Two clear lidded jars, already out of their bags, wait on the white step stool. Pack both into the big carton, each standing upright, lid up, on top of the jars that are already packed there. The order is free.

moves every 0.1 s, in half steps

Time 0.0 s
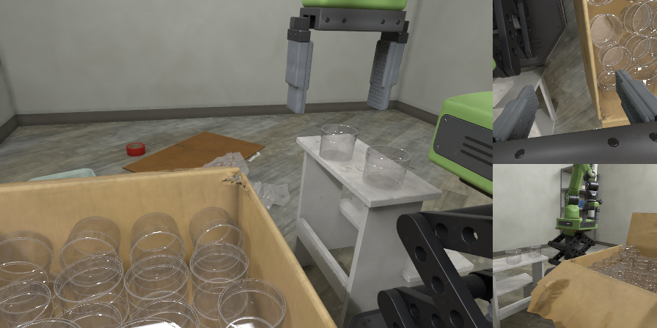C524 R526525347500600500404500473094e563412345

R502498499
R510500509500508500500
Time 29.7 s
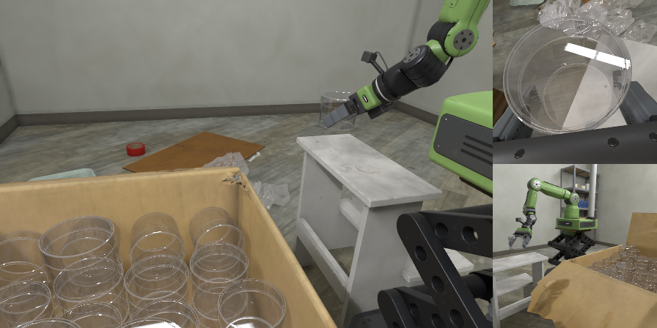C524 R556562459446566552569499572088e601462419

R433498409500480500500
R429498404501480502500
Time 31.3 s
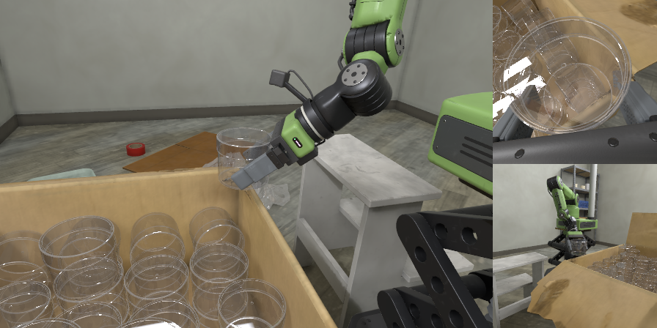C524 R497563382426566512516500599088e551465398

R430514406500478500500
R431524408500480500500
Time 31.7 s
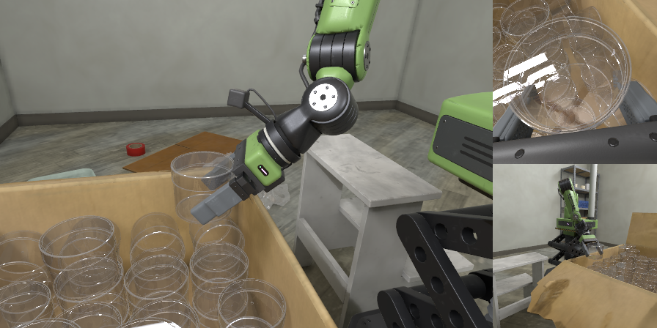C524 R482568363425566501501500600088e539470385

R437544433500484500500e464552449
R445544443500490500500e469550450
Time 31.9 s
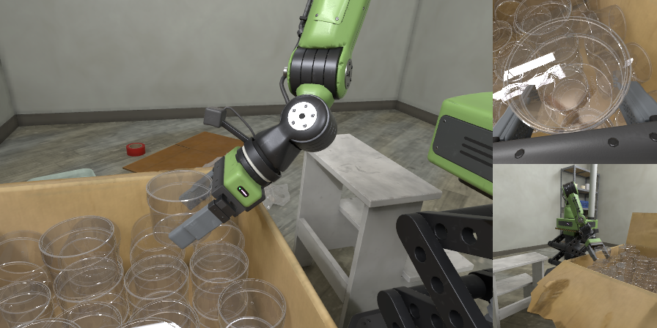C524 R475573356425566496495500600088e536475380

R459544457e477554459
R473544472e485556469
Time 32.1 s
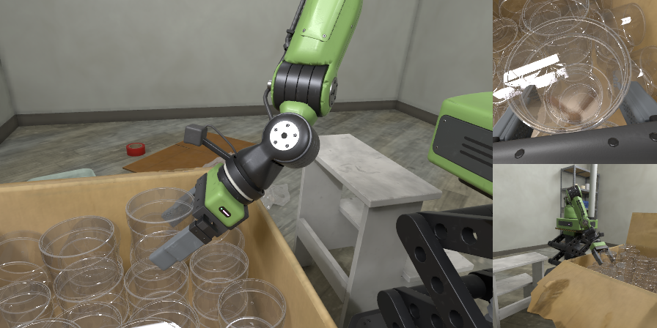C524 R470578351425566495493500600088e533481375

R489540487501500502500e492546479
R496532495
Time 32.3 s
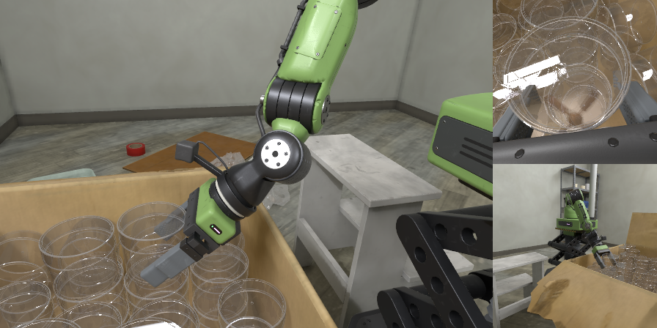C524 R468583349425566495493500600088e532486373

R502516499
hold
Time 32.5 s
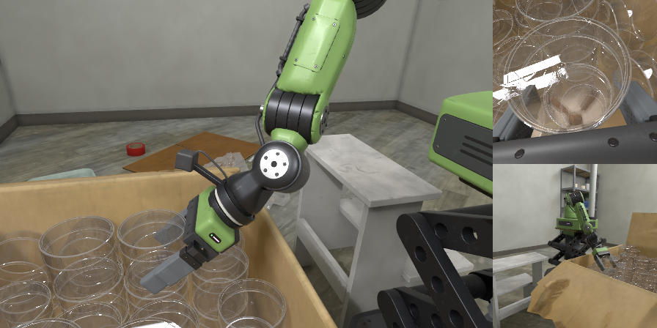C524 R468585349425566495493500600088e532488372

R502496499
hold
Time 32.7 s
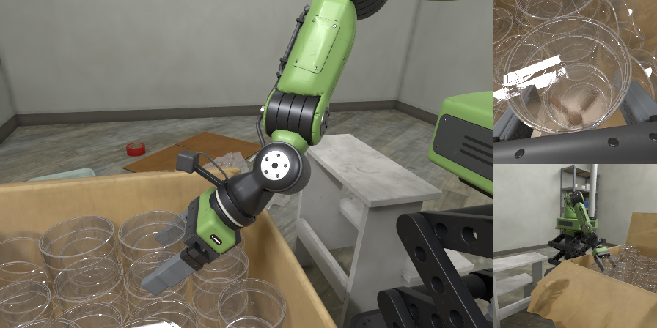C524 R468585349425566495493500600088e532488372

hold
hold
R503496501
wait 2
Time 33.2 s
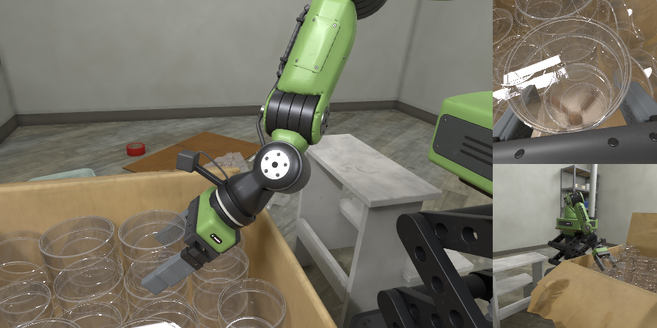C524 R468585350425566495493500600088e532488373

hold
R502498499
R502502499
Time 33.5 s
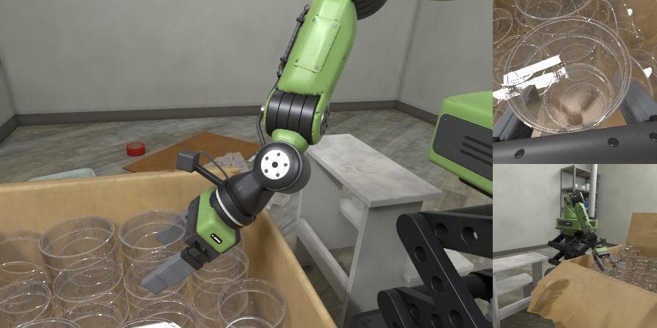C524 R468585350425566495493500600088e532488373

R502506499
R502506499
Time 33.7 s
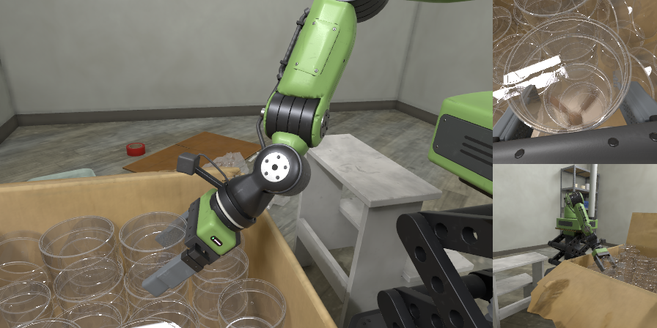C524 R468587350425566495493500600088e532489372

R502506499
R502506499
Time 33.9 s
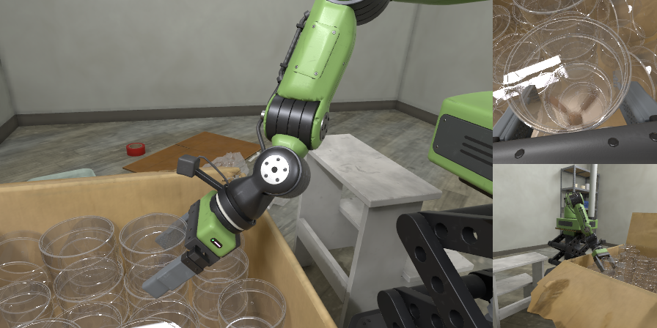C524 R468587350425566495493500600088e532490372

R502508499
R502508499
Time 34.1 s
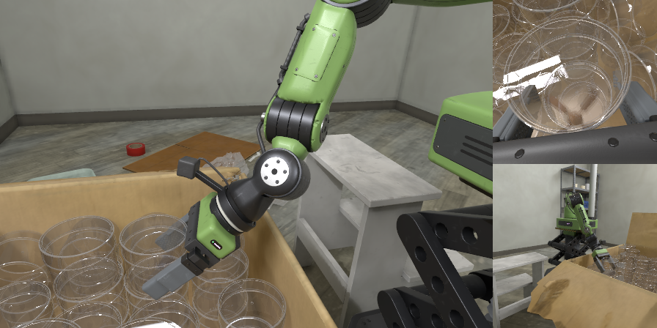C524 R468588350424565495493500600088e532490372

R502510499
R502498499
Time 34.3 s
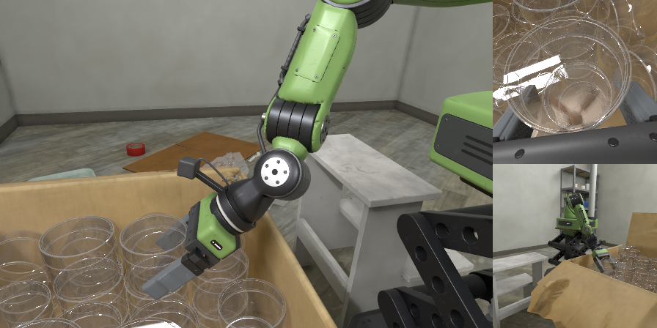C524 R468588350424565495493500600088e532491372

hold
hold
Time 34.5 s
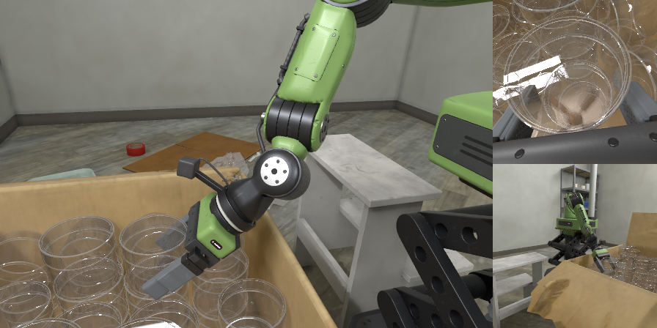C524 R468588350425566495493500600088e532490372

R502498499
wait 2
R502498499500500500510
hold
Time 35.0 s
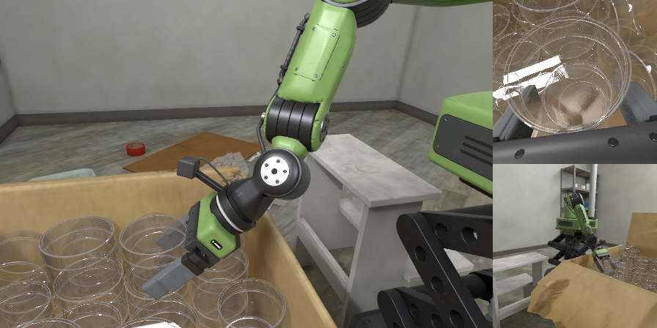C524 R468588350425566495493500600088e533490372

hold
hold
